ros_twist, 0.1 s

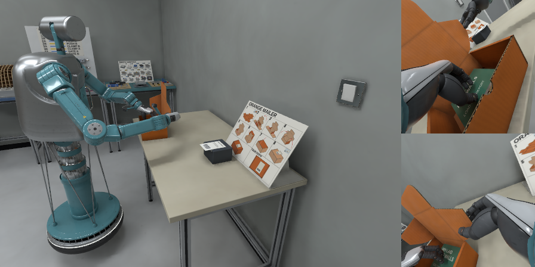R 581 -160 947, -5 96 -26, 100 5 0, 24, tips 15 27 125, 21 66 125, 4 67 125. L 497 20 838, 23 -16 -96, -80 53 -28, 23, tips 15 -28 124, 21 -66 125, 4 -66 126. Base. Camera 342 -1381 1366, 31 87 -40, 94 -33 1

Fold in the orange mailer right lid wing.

right_twist: {linear: {x: -0.111, y: 0.004, z: 0.002}, angular: {x: 0.00, y: -0.02, z: -0.12}}
right_gripper: {position: 0.025}
right_thumb: {thumb_x: 0.000, thumb_y: 0.000, thumb_z: 0.000}
right_index: {index_x: 0.000, index_y: 0.000, index_z: 0.000}
right_middle: {middle_x: 0.000, middle_y: 0.000, middle_z: 0.000}
left_twist: {linear: {x: 0.000, y: 0.000, z: 0.000}, angular: {x: 0.00, y: 0.00, z: 0.00}}
left_gripper: {position: 0.027}
left_thumb: {thumb_x: 0.000, thumb_y: 0.000, thumb_z: 0.000}
left_index: {index_x: 0.000, index_y: 0.000, index_z: 0.000}
left_middle: {middle_x: 0.000, middle_y: 0.000, middle_z: 0.000}
cmd_vel: {linear: {x: 0.000, y: 0.000}, angular: {z: 0.00}}
